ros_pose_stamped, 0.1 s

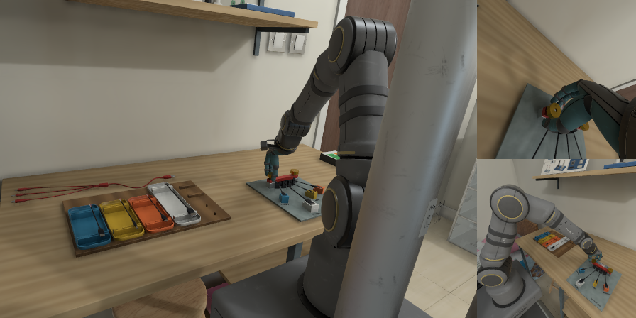R 495 -200 48, -1 -1 -100, 92 -39 -1, 30, tips 13 18 104, 20 60 105, 5 61 105. Base. Camera -179 406 409, 77 -54 -33, -55 -83 9
pose: {position: {x: 0.4953, y: -0.1995, z: 0.0478}, orientation: {x: 0.833, y: 0.554, z: -0.009, w: 0.002}}
gripper: {position: 0.0300}
thumb: {thumb_x: 0.0128, thumb_y: 0.0180, thumb_z: 0.1045}
index: {index_x: 0.0197, index_y: 0.0603, index_z: 0.1051}
middle: {middle_x: 0.0052, middle_y: 0.0608, middle_z: 0.1050}
base: {forward: 0.0000, left: 0.0000, turn_left: 0.000}

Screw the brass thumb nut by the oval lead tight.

pose: {position: {x: 0.4963, y: -0.2001, z: 0.0503}, orientation: {x: 0.724, y: 0.690, z: -0.007, w: -0.001}}
gripper: {position: 0.0304}
thumb: {thumb_x: 0.0127, thumb_y: 0.0176, thumb_z: 0.1045}
index: {index_x: 0.0197, index_y: 0.0604, index_z: 0.1050}
middle: {middle_x: 0.0053, middle_y: 0.0611, middle_z: 0.1055}
